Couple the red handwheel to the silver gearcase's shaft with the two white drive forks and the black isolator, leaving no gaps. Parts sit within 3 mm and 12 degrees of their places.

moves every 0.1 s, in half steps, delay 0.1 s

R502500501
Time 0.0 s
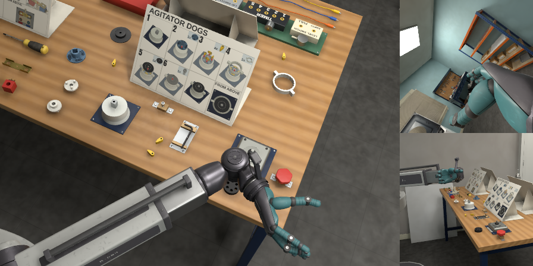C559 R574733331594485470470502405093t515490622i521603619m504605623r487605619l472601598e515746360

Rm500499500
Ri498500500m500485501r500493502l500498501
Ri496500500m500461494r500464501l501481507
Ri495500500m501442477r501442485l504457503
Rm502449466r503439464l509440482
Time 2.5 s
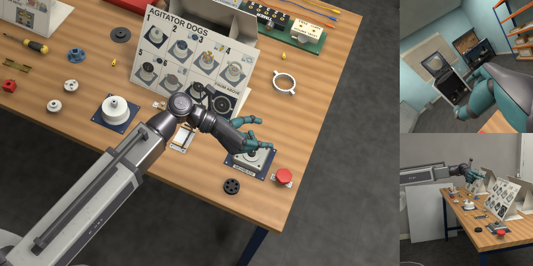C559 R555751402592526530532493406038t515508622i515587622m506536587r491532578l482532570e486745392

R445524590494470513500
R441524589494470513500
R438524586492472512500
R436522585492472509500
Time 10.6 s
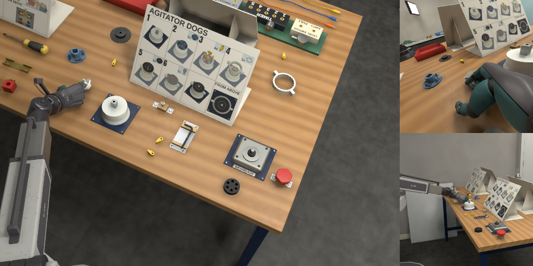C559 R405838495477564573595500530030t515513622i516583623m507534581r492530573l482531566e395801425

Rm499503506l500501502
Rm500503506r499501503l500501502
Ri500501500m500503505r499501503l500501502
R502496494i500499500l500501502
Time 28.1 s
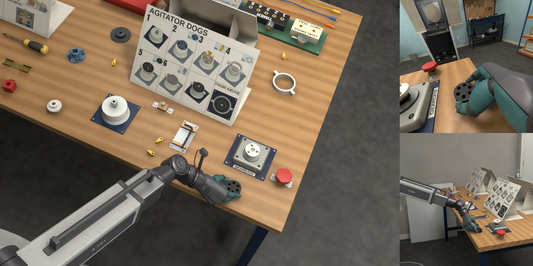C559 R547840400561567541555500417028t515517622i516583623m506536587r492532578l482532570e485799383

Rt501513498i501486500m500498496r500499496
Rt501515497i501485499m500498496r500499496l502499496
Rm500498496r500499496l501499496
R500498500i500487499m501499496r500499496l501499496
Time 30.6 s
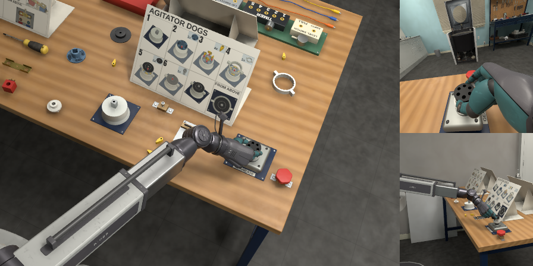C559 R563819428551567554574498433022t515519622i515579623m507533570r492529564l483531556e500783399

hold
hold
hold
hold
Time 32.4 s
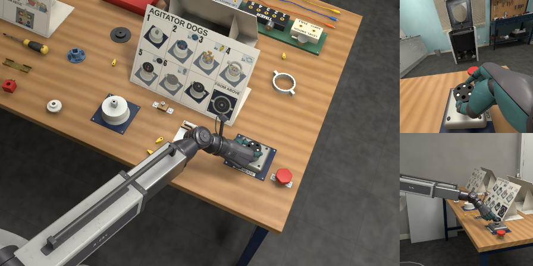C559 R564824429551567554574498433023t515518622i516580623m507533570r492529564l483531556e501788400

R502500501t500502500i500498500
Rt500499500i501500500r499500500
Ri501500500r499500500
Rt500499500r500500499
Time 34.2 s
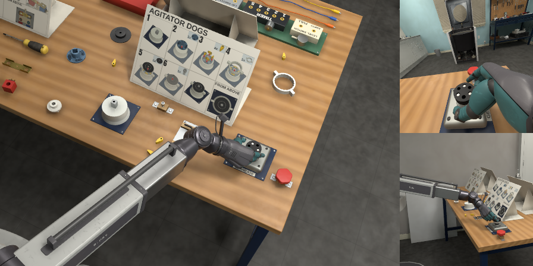C559 R564824429551567554574498433042t515506622i515589622m506536586r491531578l482531569e501788400

R460446485500496500500
R437440491501492498500t500502500i500498500
R418450501501490498500
R407462513500488500500
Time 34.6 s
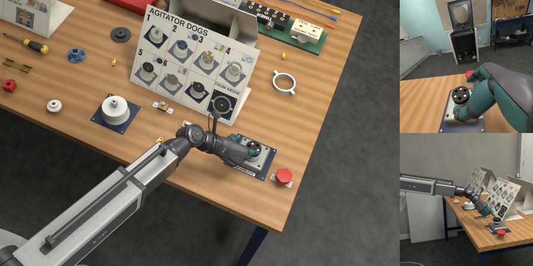C559 R555814427549567556576498435041t515507622i516589622m506536586r491531578l482532570e493779395

R400476525502488501500
R398484531503488500500
R398492534503488500500
R398496537502488501500
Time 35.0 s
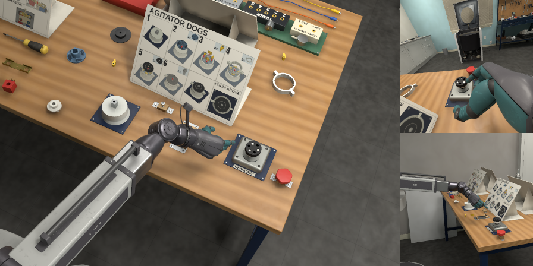C559 R534807431545566560581498442039t515508622i516587622m506536586r491531578l482532570e475774394

R397498538500486500500
R398498537500486500500
R396500535502488501500
R396502535502488501500
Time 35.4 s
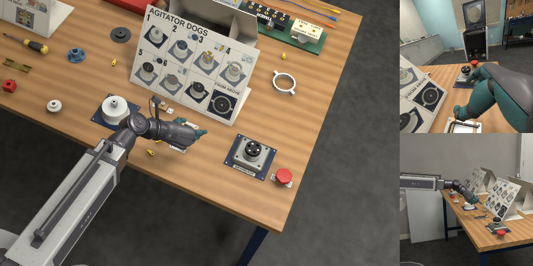C559 R511806438540565564586498449039t515508622i516587622m506536586r491531578l482532570e457773395

R396502535502486501500
R398504534502486501500
R396506533502488501500
R395508531502488501500
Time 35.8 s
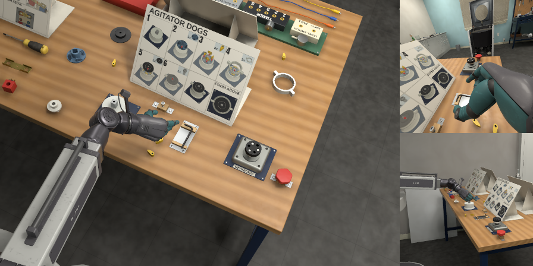C559 R488806445534565568590498457039t515508622i516587622m506536586r491531578l482532570e440773397

R394510529502486501500
R396512527502486501500
R397516523502488501500
R395518521502488501500
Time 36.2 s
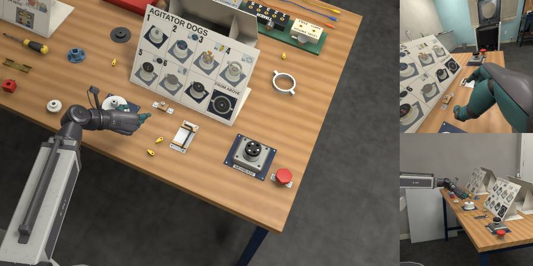C559 R465808451528564572594499465039t515508622i516587622m506536586r491531578l482532570e423775398

R394520517502486501500
R395522513502486501500
R396526509502488501500
R396530509502488501500
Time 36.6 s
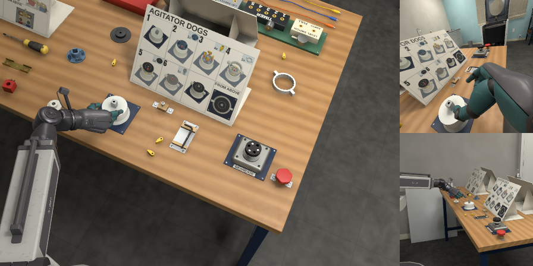C559 R442812454522563575596499473039t515508622i516587622m506536586r491531578l482532570e407778398

R394532510502486501500
R396534511499486502500
R397536513499488502500
R401538515502488501500
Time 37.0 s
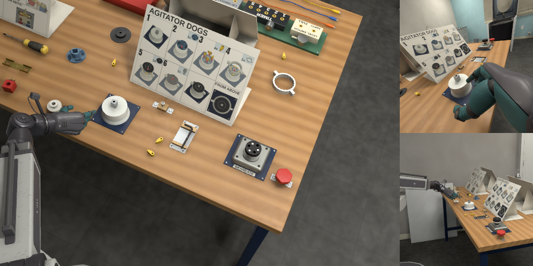C559 R419818456515562577598499482039t515508622i516587622m506536586r491531578l482532570e391784397

R408536516502488501500
R418532517502488501500
R436526514500490503500
R455518509499494502500
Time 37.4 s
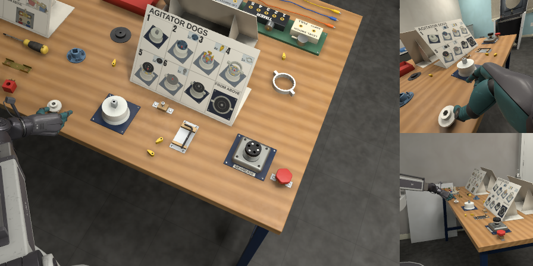C559 R398826459509561579599499489039t515508622i516587622m506536586r491531578l482532570e376790398

R478510505500496500500
hold
hold
hold
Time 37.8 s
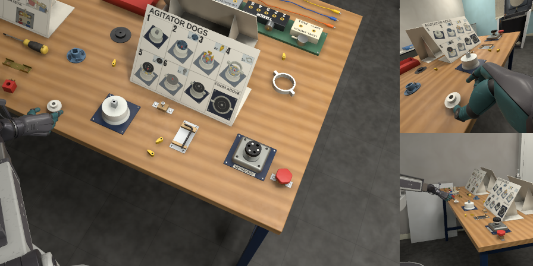C559 R392828460507561579600499492039t515508622i516587622m506536586r491531578l482532570e372793399

hold
hold
hold
R503498500
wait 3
R505510512499498502500
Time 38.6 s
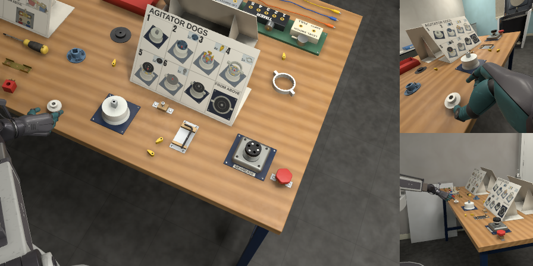C559 R392828460506561579600499493039t515508622i516587622m506536586r491531578l482532570e372792399

R506522524499496502500
R506530534499496502500
R505532538499494502500
R506528536
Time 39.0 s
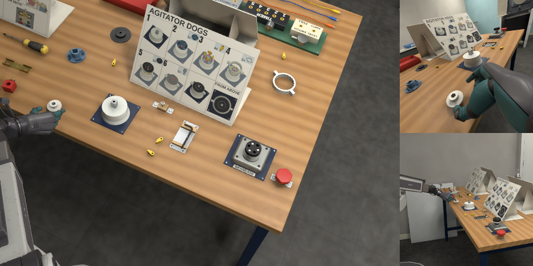C559 R392832464504562579600500495039t515508622i516587622m506536586r491531578l482532570e373796402

R505522528500496500500t500499500i500491501
R503518521t500502500i500488501
R504512514
R502506507t500503500
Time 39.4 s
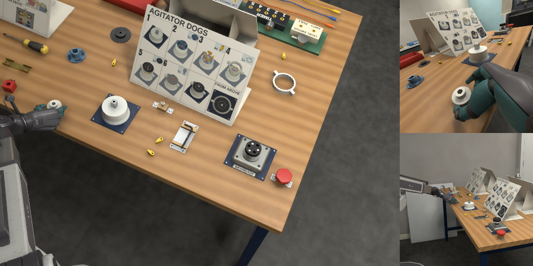C559 R393837471502562579600500498035t515508622i516580623m506536586r491531578l482532570e374800408

Ri499497500
Rt500503500i500494500
Rt500504500i500492500
Rt500504500i500491499
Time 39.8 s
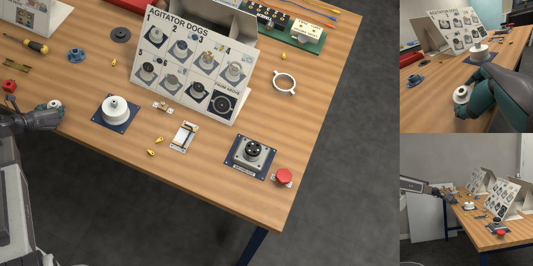C559 R393838471502562579600500498029t515511622i515574623m506536586r491531578l482532570e374801409

Rt500505499r500500499
Rt500511498i501487498m500498496r500499496l501500497
Rt501516497i503482497l502499496
Rm500498496r500499496
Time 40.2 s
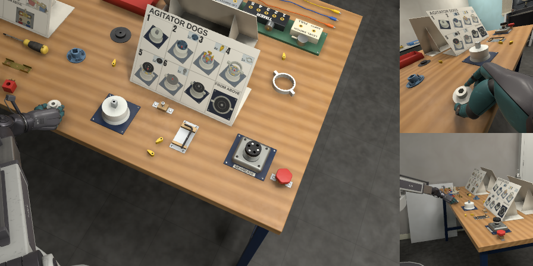C559 R393838471502562579600500498026t516513622i514571623m506536586r491531577l482532569e374801409

Rt500514498i503481497m500498496r500499496l502500496
R503496500t500514497m500498496r500499496l502500496
R504478501m500499496r500499496l501500496
R508456499m501499496r500499496l501499496
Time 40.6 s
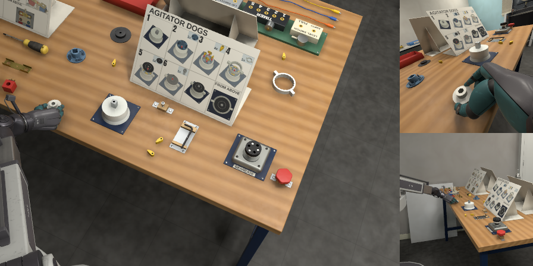C559 R393838471502562579600500498024t515513622i516571623m506533580r491530573l483531564e374801409

R524434494500504500500m501499496r500499496l500499496
R543418487500508500500m500499496r500499496l500500497
R562420482502510501500m500499496r500499496
R578430479502510501500m500499496r500500496l500501499
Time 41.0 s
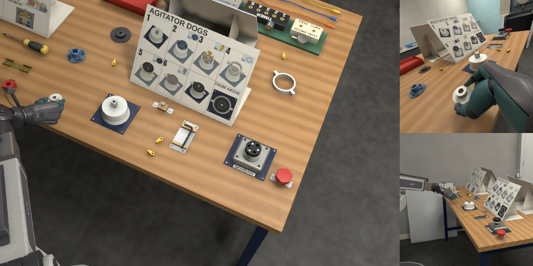C559 R397825470504562578600500495023t515513622i516571623m507532576r492529569l483530559e377789408

R589440479500512500500
R593448477500512500500m500500497r500500497
R594454475501512498500
R597460475501512498500
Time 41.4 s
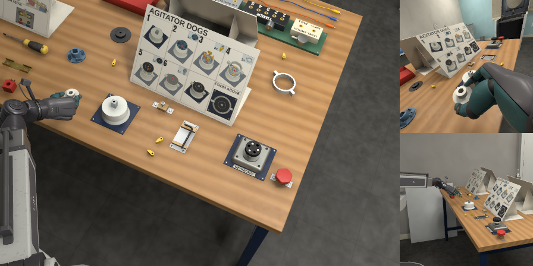C559 R415811465510562578599501487023t515513622i516571623m507532572r492528566l483531557e390778404

R600466478500512500500
R603474477500512500500
R606480477501512498500
R606486477501512498500
